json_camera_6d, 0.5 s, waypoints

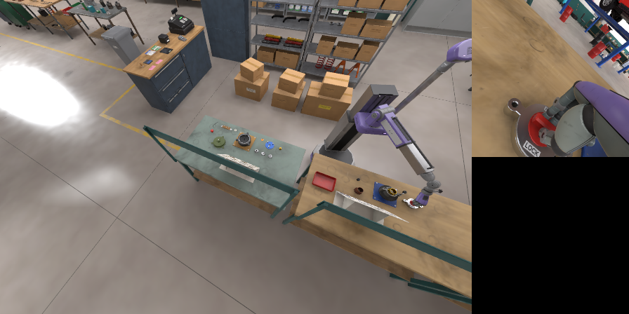R 1618 417 1420, 8 47 88, -36 84 -41, 9, tips 15 35 122, 23 59 122, 6 58 122, -8 30 72, -16 31 63. Base. Camera 1626, -9 -47 -88
{"arm": {"position": [1.618, 0.417, 1.420], "rotation": [0.929, 0.282, -0.238, -0.359, 0.839, -0.409], "gripper": 0.009, "thumb": [0.015, 0.035, 0.122], "index": [0.023, 0.059, 0.122], "middle": [0.006, 0.058, 0.122], "ring": [-0.008, 0.030, 0.072], "little": [-0.016, 0.031, 0.063]}, "base": [0.000, 0.000, 0.000]}

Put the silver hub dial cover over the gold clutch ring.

{"arm": {"position": [1.614, 0.401, 1.390], "rotation": [0.930, 0.282, -0.238, -0.359, 0.839, -0.409], "gripper": 0.000, "thumb": [0.018, 0.059, 0.111], "index": [0.021, 0.047, 0.118], "middle": [0.005, 0.047, 0.117], "ring": [-0.008, 0.028, 0.066], "little": [-0.016, 0.030, 0.059]}, "base": [0.000, 0.000, 0.000]}
